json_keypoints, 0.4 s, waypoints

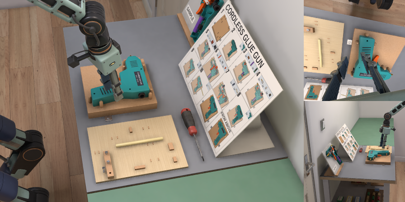R 460 -106 926, 15 6 -99, -41 91 -1, 44. Base. Camera 338 -1027 1880, 17 66 -73, 97 -23 3
{"arm": {"points": [441.8, -112.6, 1044.0, 473.5, -134.7, 926.0, 447.0, -76.5, 925.3]}, "base": [0.0, 0.0, 0.000]}

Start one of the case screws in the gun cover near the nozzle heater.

{"arm": {"points": [425.5, -213.7, 1045.9, 446.1, -217.3, 926.3, 414.2, -198.8, 925.9]}, "base": [0.1, 0.1, 0.000]}
